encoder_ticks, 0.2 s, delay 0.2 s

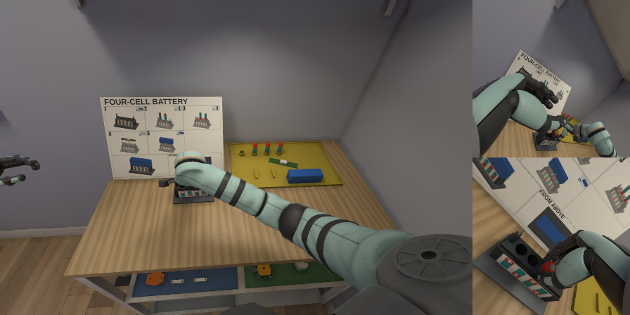R joints 41 16 -33 90 37 -111 97, 551 -114 67, 1 0 -100, 94 -35 1, 14, tips 12 25 104, 18 51 106, 3 53 105. L joints 37 42 -5 72 150 -84 40, 539 224 291, -34 -94 0, -94 34 0, 23, tips 13 -22 105, 18 -57 105, 4 -57 105. Torso joints 296. Base. Head -26 40. Camera 108 -36 609, 64 -34 -69, -44 -90 3
2515,2233,1674,3067,2470,787,3147,14,12,25,104,18,51,106,3,53,105,2474,2524,1992,2873,3760,1093,2507,23,13,-22,105,18,-57,105,4,-57,105,296,0,0,2048,1753,2504

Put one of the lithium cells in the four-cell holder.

2529,2216,1730,3109,2511,688,3149,22,13,22,104,18,57,106,3,56,105,2473,2524,1992,2873,3760,1093,2507,23,13,-22,105,18,-57,105,4,-58,105,296,0,0,2048,1754,2505
